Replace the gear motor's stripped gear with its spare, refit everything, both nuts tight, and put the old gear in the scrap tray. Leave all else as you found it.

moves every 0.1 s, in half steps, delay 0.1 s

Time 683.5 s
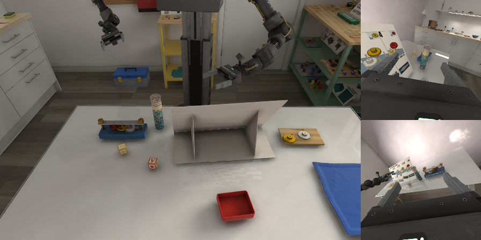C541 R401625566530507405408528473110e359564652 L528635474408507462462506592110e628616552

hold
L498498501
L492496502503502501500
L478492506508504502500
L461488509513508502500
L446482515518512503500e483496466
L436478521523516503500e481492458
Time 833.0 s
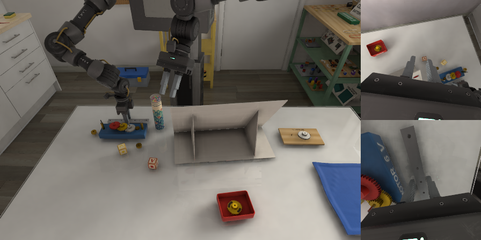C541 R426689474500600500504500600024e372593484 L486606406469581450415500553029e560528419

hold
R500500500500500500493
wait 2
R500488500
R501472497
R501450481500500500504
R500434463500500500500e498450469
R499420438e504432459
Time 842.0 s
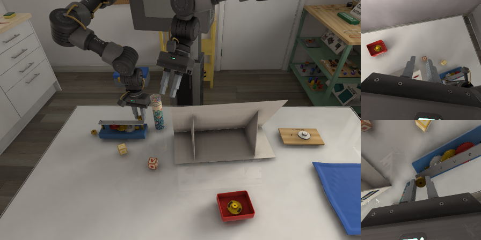C541 R449667450500600500405500530025e398565458 L486606406469581450415500553029e560528419

R500506500
R500508500
R500510500
R500510500
R500510500
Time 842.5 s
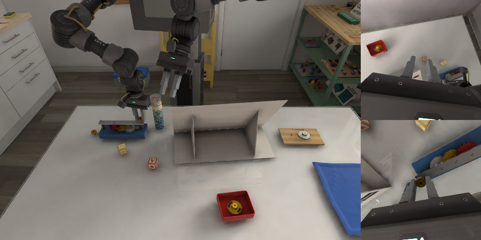C541 R449669450500600500405500530025e398566458 L486606406469581450415500553029e560528419

R500508500
hold
R500500500
hold
hold
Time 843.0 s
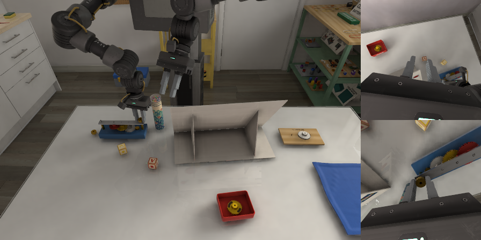C541 R449670450500600500405500530025e398567459 L486606406469581450415500553029e560528419

hold
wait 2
R500500500500544500500
R500500500500588500500
R502500499500608500500
R502500499500610500500
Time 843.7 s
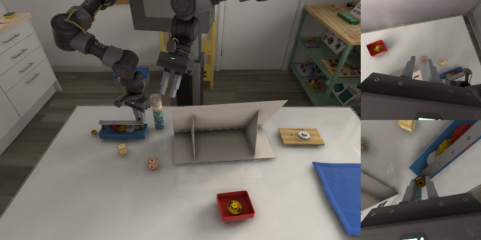C541 R449670450500600500424500565025e397570459 L487606406469581450415500553029e560528419

R502500499500610500500e493522508
R502500499500610500500
R502500499500610500500e495516507
R502500499500604500514e500500500
R502500499500566500509
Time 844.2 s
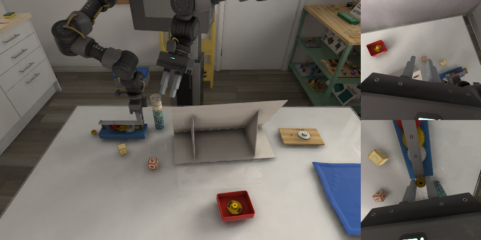C541 R449670450500600500510500599025e395575462 L486606406469581450415500553029e560528419

R502500499500528500500
hold
R501500502500492500500
R501500502500456500500
R501500502500416500500e507478492
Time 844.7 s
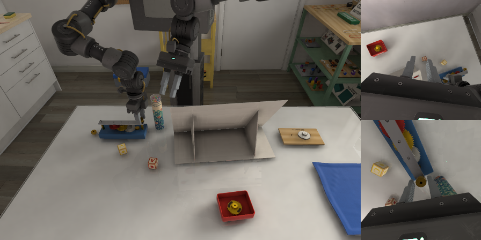C541 R449670450500600500526500597034e396575461 L486606406469581450415500553029e560528419

R500500500500394500500
R499498498500390500500
R500500500500388500500e506472490
R500498500500390500500
R500500500500390500500
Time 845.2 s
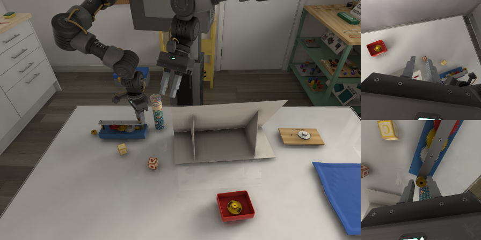C541 R449670450500600500437500578034e398569459 L486606406469581450415500553029e560528419

R500500500500398500488e511474491
R500500500500434500500
R500498500500472500500
hold
R502498499501508497500
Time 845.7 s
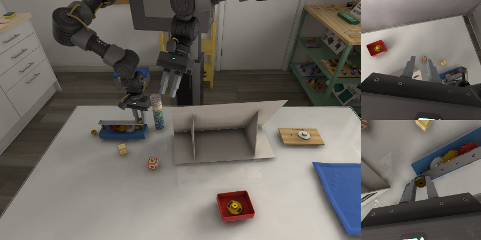C541 R449670450500600500404500530025e400564457 L486606406469581450415500553029e560528419

R502498499499546498496
R502500499500584500500
R502500499500606500500
R502500499500610500500e489522509
R503500501500612500500
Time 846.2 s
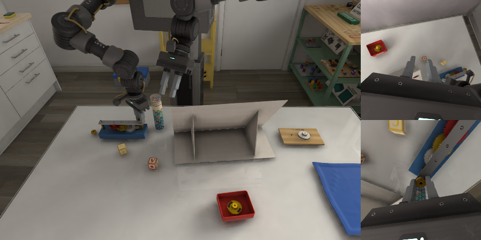C541 R449670450500600500437500577025e398568459 L486606406469581450415500553029e560528419

R502500499500612500500
R502500499500612500500
R502500499499606498515e492522509
R502500499499570498509
hold
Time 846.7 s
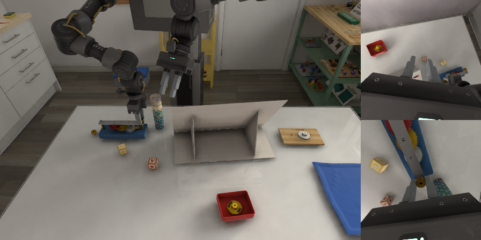C541 R449670450500600500525500597026e396574461 L486606406469581450415500553029e560528419

hold
R499500503500492500500
R499500503500456500500
R500498500500418500500
R502498499500396500500
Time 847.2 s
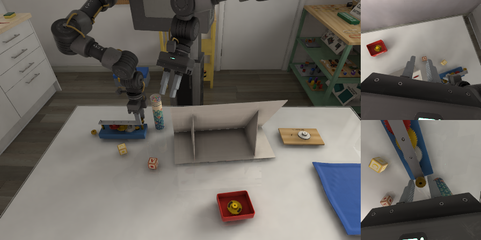C541 R449670450500600500511500599034e395574461 L486606406469581450415500553029e560528419

R500500500500390500500e512472489
R500500500500390500500
R500500500500390500500
R500500500500388500500
R498498501500396500488e515472489
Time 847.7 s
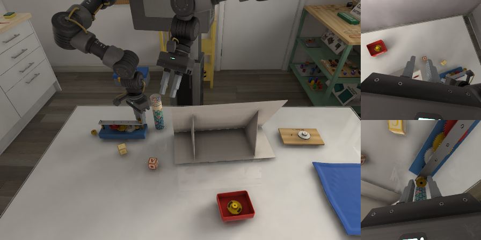C541 R449670450500600500424500564034e398568459 L486606406469581450415500553029e560528419

R500498500500434500500
hold
R500500500500496500500
R500500500499508498500
R500500500499544498500
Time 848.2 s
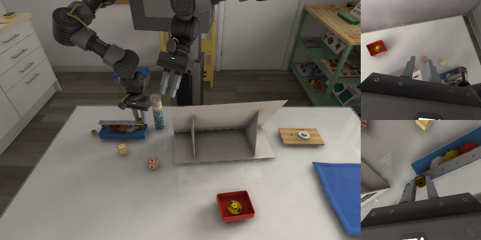C541 R449670450500600500405500530025e400564457 L486606406469581450415500553029e560528419

R500500500500584500496
R500500500500606500500
R500500500500610500500e489524509
R500500500500610500500
R500500500500610500500
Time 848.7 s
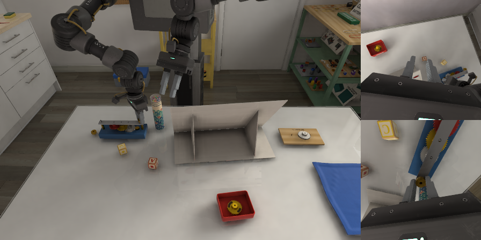C541 R449670450500600500453500588025e397569459 L486606406469581450415500553029e560528419

R500500500500612500500
R500500500500604500514e495518507
R500500500500566500509
R501500502500526500500
hold
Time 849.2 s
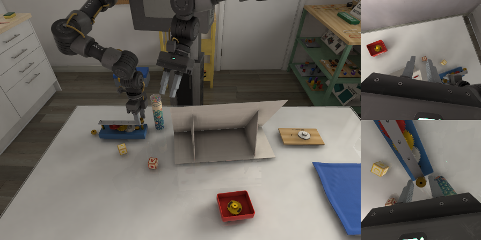C541 R449670450500600500530500595039e396574461 L486606406469581450415500553029e560528419

R500500500
hold
R500500500500492500500
R501500502500456500500
R501500502500416500500
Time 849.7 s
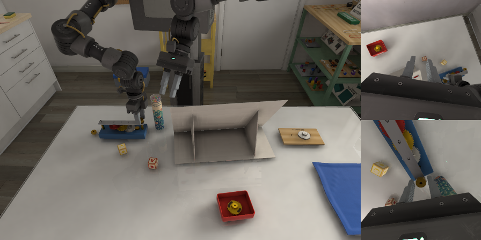C541 R449670450500600500526500597034e396574461 L486606406469581450415500553029e560528419

R502500499500396500500
R500500500500390500500
R500498500500390500500e512470489
R500498500500390500500
R500500500500390500500
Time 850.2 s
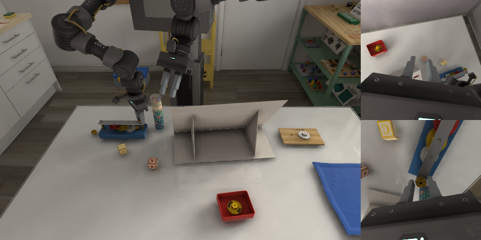C541 R449670450500600500438500578034e398569459 L486606406469581450415500553029e560528419

R500500500500398500500
R500500500499434498500
R500500500500474500500
hold
R500498500500500500500
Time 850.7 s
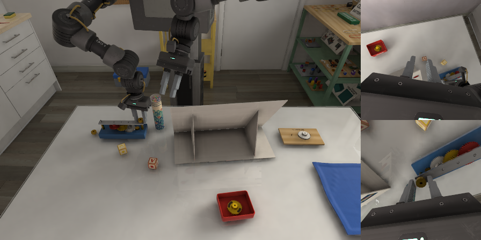C541 R449670450500600500405500530034e400565458 L486606406469581450415500553029e560528419

hold
R500500500500500500488
hold
hold
hold
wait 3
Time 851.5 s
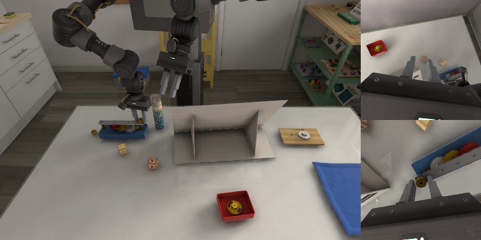C541 R449670450500600500405500530033e400565458 L486606406469581450415500553029e560528419

hold
R501500502499524498500e498502501
R501500502499566498495
R501500502500598500500
R501500502500608500500
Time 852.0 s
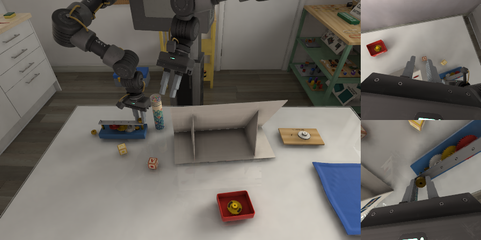C541 R449670450500600500413500549025e399566458 L486606406469581450415500553029e560528419

R501500502500610500500e487524510
R501500502500612500500
R503500501500612500500
R502500499499612498500
R502500499499586498514e493518508
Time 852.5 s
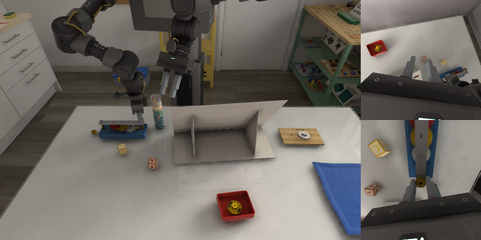C541 R449670450499600500491500600025e397573460 L486606406469581450415500553029e560528419

R502500499499546498509
hold
hold
hold
hold
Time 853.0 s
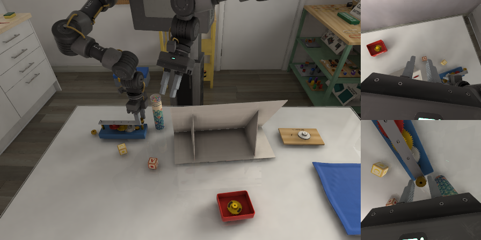C541 R449670450500600500531500595034e395575462 L487606406469581450415500553029e560528419

R499500503500476500500
R499500503500434500500
R500498500500402500500
R501498497500392500500e511470487
R500500500500392500500
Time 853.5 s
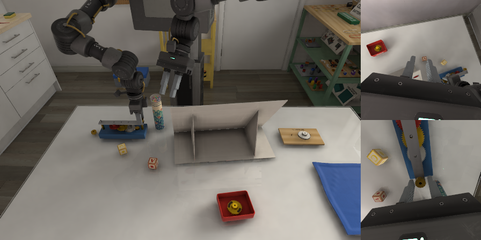C541 R449670450500600500491500600034e396573461 L486606406469581450415500553029e560528419

R498500501500390500500
R498498501500390500500
R500498500500390500500e516470488
R500500500500414500500
R500500500500456500500
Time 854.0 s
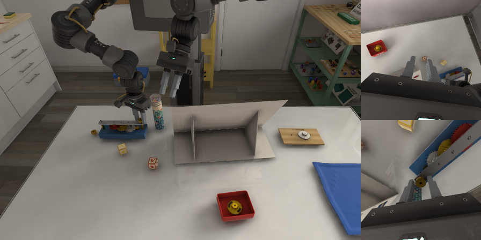C541 R449670450500600500412500548034e399566458 L486606406469581450415500553029e560528419

hold
hold
R500500500500500500487
hold
hold
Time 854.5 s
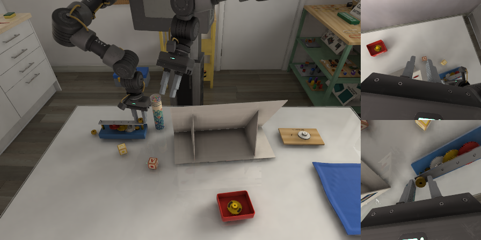C541 R449670450500600500405500530033e400565457 L486606406469581450415500553029e560528419

hold
R500500500500524500500
R500500500500566500495
R500500500500598500500
R500500500500608500500e489522509
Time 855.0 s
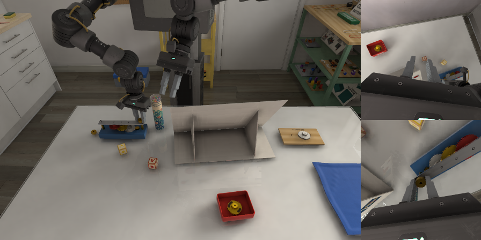C541 R449670450500600500413500549025e399566458 L487606406469581450415500553029e560528419

R500500500500610500500
R500500500500610500500
R500500500500610500500
R500500500500612500500
R500500500500588500515e497516506
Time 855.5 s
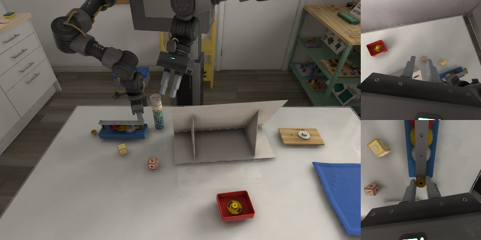C541 R449670450500600500491500600025e396573461 L487606406469581450415500553029e560528419

R500500500500546500509
hold
hold
R501500502500476500500
R501500502500434500500
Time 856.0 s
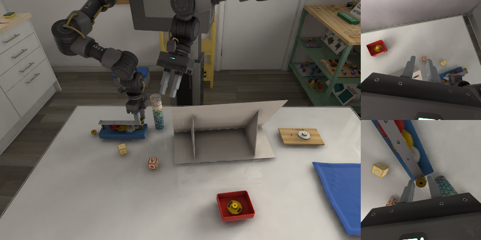C541 R449670450500600500531500595034e395575462 L487606406469581450415500553029e560528419

R501498502500402500500
R500498500500392500500
R500500500500390500500e514472488
R500500500500390500500
R500500500500390500500
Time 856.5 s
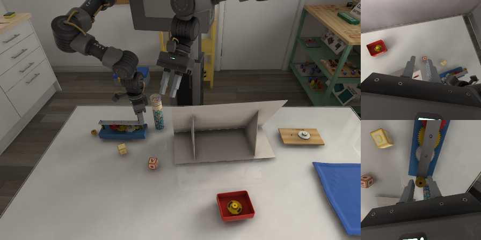C541 R449670450500600500454500589034e397570460 L486606406469581450415500553029e560528419

R500500500500390500500
R500500500500414500500
R500498500500456500500e504484495
hold
hold
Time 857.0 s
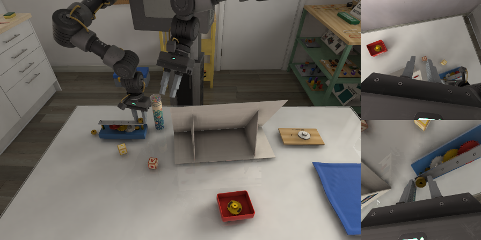C541 R449670450500600500405500531034e400565458 L486606406469581450415500553029e560528419

R500500500500500500487
hold
hold
hold
hold
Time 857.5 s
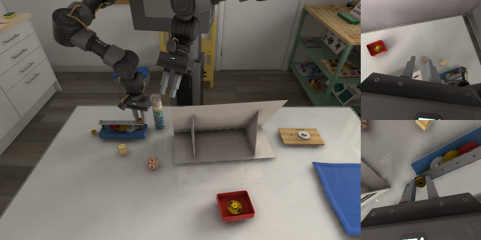C541 R449670450500600500405500530025e400565457 L486606406469581450415500553029e560528419

hold
R500500500500524500495
R500500500500566500500
R500500500500598500500
R500500500500608500500e489522509
R500500500500610500500
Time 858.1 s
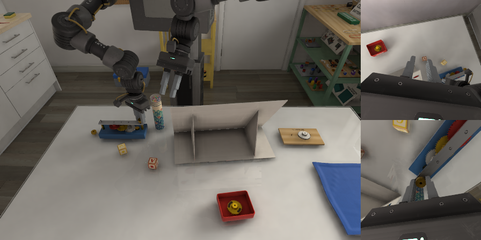C541 R449670450500600500430500572025e398568459 L486606406469581450415500553029e560528419

R500500500500610500500
R500500500500610500500
R500500500500608500500e493522508
R500500500500586500515
R500500500500544500509
